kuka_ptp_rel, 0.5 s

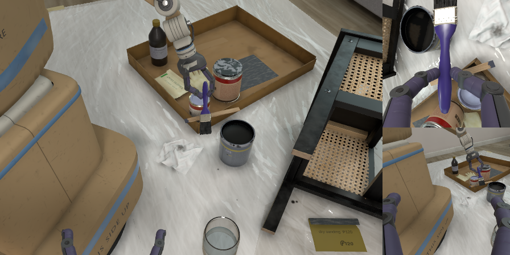R joints 93 28 -98 60 -58 72 108, 406 -103 438, -48 85 -20, 87 45 -18, 126, tips 0 -74 146, 0 74 147. L joints -13 54 9 96 -35 -17 77, 333 498 215, 44 -8 -90, -88 -27 -40, 11, tips 0 13 146, 0 -15 146. Torso joints 27. Camera 597 -248 942, -25 61 -75, 92 39 0

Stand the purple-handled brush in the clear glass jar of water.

L: PTP_REL {A1 15.13, A2 -2.55, A3 -13.77, A4 12.36, A5 -0.67, A6 -21.61, A7 -10.16}
L: GRIP(0.0)
